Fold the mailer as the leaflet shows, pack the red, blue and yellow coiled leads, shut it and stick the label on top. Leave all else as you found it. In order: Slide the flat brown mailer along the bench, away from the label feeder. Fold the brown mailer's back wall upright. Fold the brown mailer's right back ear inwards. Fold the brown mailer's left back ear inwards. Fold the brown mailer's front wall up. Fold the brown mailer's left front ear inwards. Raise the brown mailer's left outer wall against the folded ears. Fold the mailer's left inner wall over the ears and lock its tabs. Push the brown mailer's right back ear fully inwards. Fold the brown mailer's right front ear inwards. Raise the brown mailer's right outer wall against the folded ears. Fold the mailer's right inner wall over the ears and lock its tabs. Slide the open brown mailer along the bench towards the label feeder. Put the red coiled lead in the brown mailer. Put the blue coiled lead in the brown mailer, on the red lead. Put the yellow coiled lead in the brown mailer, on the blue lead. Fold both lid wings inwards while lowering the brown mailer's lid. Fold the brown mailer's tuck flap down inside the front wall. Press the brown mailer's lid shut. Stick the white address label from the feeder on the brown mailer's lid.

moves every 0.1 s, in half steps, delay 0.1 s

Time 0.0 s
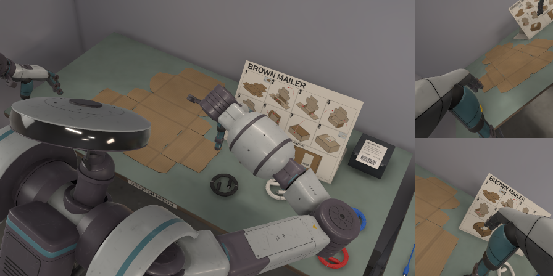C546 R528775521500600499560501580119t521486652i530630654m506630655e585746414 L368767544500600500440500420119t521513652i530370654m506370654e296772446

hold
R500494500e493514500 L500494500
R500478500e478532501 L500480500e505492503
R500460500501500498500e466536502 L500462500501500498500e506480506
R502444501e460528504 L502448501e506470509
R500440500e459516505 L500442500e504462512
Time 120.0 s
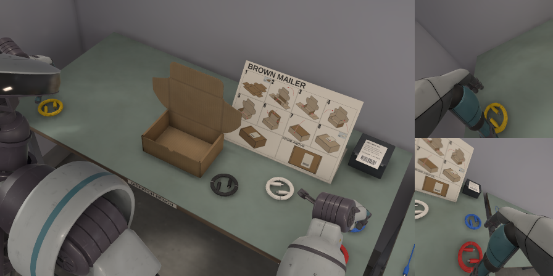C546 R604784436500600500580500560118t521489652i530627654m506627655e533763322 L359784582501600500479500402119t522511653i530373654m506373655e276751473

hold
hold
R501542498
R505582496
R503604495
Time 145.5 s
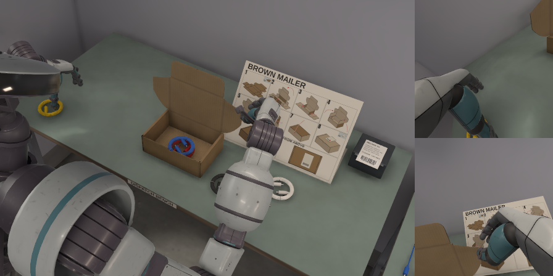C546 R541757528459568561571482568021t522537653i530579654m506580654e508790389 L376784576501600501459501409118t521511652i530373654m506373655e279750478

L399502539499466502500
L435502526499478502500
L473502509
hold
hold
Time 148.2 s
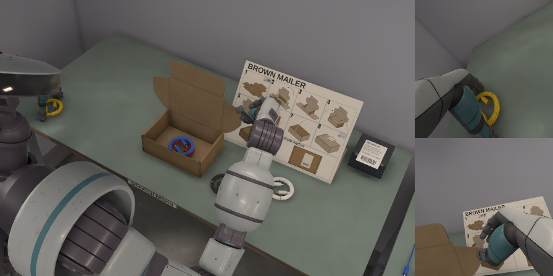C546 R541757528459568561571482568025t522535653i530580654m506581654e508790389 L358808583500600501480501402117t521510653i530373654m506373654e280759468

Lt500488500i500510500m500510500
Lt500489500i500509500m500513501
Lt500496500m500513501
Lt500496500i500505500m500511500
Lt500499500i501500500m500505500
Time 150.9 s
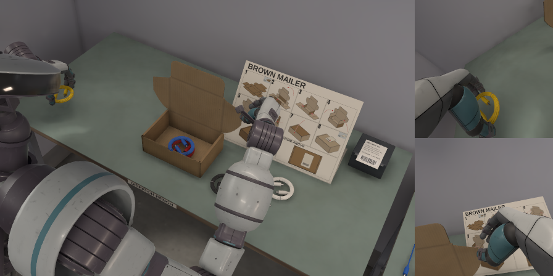C546 R541757528459568560571482568025t522535653i530580654m506581654e508790389 L376785576499600501459501409086t521495653i530389655m506388654e280751478

L611494458501538498500
L611494458501538498500
L611496458501538498500
L609494457501538498500
L609494457501538498500
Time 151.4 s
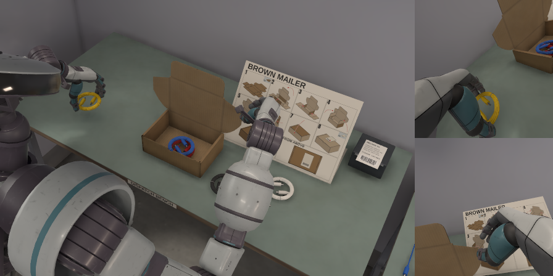C546 R541757528459568560571482568025t522535653i530580654m506581654e508790389 L403784566499600503432502426086t521495653i530389655m506388654e290755487

L608494458501538498500
L610494460501538498500
L610494460500536500500
L608494458502536501500
L608494458503538499500
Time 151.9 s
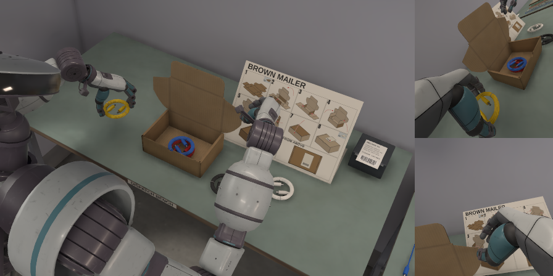C546 R541757528459568560571482568025t522535653i530580654m506581654e508790389 L430783556501600504412502452086t521495653i530389655m506388654e308761496

L608494458501538498500
L608494458501538498500
L608494458500536500500
L608494458500536500500
L606496457501534498500
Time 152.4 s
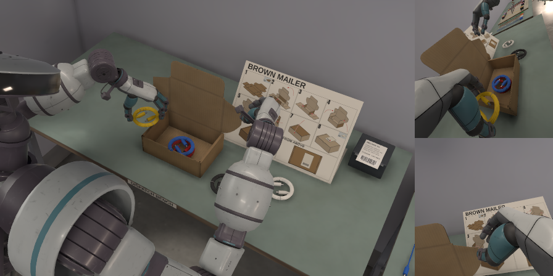C546 R541757528459568560571482568025t522535653i530580654m506581654e508790389 L454782546502600505402503479086t521495653i530389655m506388654e330764505

L606500457503534499500
L606506457503530499500
L600508460501524498500
L565508474500514500500
hold
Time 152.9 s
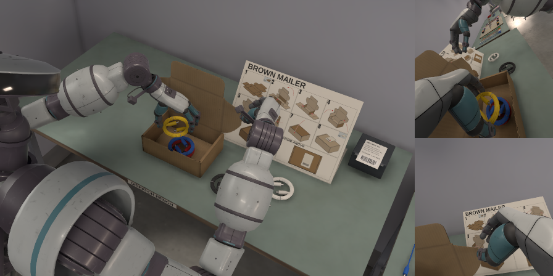C546 R541757528459568560571482568025t522535653i530580654m506581654e508790389 L483782535503600506400502509086t521495653i530389655m506388654e354765510

L500498500
L496500500499500497500
hold
hold
L498544499
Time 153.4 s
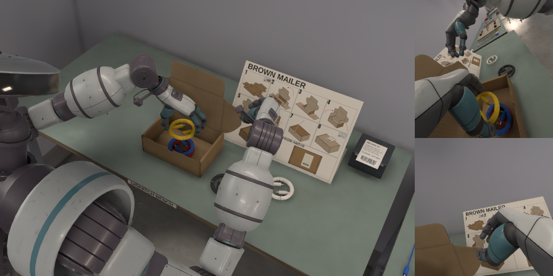C546 R540757528459568560571482568025t522535653i530580654m506581654e508790389 L486783534504600506401503512086t521495653i530389655m506388654e357766510

L497582498
L495594497
L497564501
L499534502
hold
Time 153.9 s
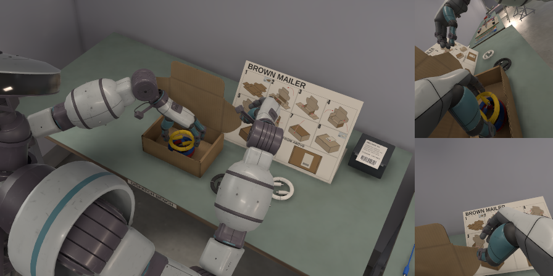C546 R541757528459568561571482568025t522535653i530580654m506581654e508790389 L486797533504600506401503512086t521495653i530389655m506388654e355770505

hold
hold
hold
L500498500t501487500i499508500m500504500
L500494500t500499500i500501500m500501500
L500490500t500501500i500499500m500499500
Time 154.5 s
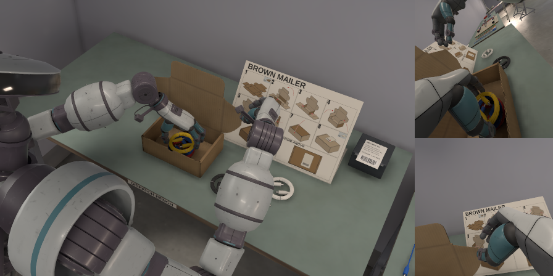C546 R541757528459568560571482568025t522535653i530580654m506581654e508790389 L486799533504600506401503512087t521495653i530388655m506387654e354771505

L500486500
L500468500t500500501i500499500m500499500
L500446500t500501500i500499500m500498500
L500426500t500504500i500495500m500495500
L500424500t500508500i500492500m500492500
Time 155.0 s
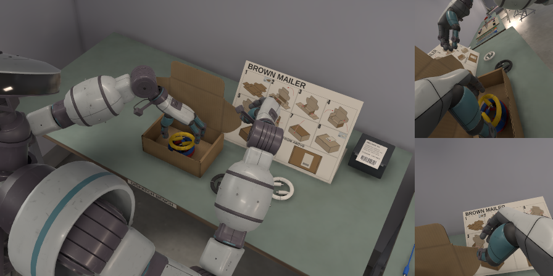C546 R541757528459568561571482568025t522535653i530580654m506581654e508790389 L486791533504600506401503512092t521498654i530386655m506385654e355769506

L500448500m500495500
L500480500t500503500
hold
hold
hold
L479490511494486494500t500498500i499504500m500503500
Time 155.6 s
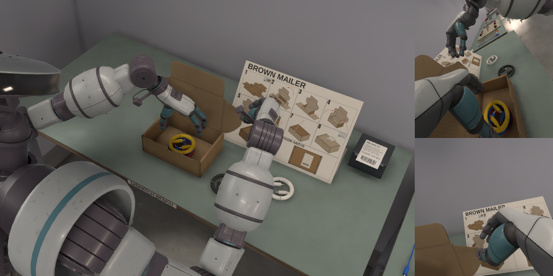C546 R541757528459568560571482568025t522535653i530580654m506581654e508790389 L486782533504600506401503512105t521505654i530379655m506379655e356765510

L459482521487472487500t500495500i499507500m500507500
L443478531483466482500t500492500i500510500m500510500
L443480528481466481500t500490500i500510500m500511500
L444480529482466484500t500490500i500510500m500511500e441522466
L445480527482466484500t500491500i500510500m500511500
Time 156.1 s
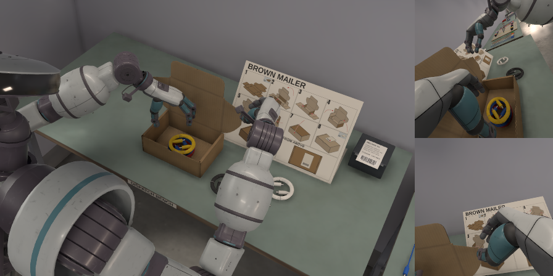C546 R541757528459568561571482569025t522535653i530580654m506581654e508790389 L477778538514599497401513491086t521496654i530390655m506390654e345768505

L445480527482466484500t500491500i500511500m500511500
L445480527483466482500t500491500i500511500m500511500
L445482527484466483500t500491500i500511500m500510500
L445482527484466483500t500491500i500511500m500510500
L452480529482466484500t500491500i500511500m500511500
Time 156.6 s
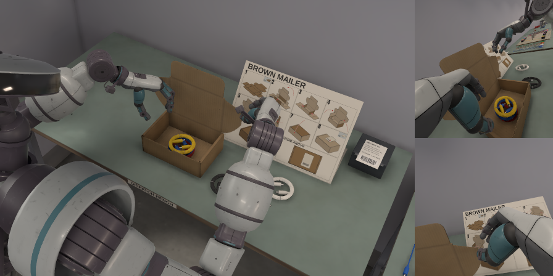C546 R541757528459568561571482569025t522535653i530580654m506581654e508790389 L464773545530595488411523460055t521482654i530407655m506407655e331773496

L457478532482466484500t500490500i500505500m500505500
L464474536482466484500t500489500i500505500m500505500
L469472539484466483500t500497499i500504499
L472472542484466483500t501486496i500513497m500508498
L473474540483466485500t500497500i500501500m500501500
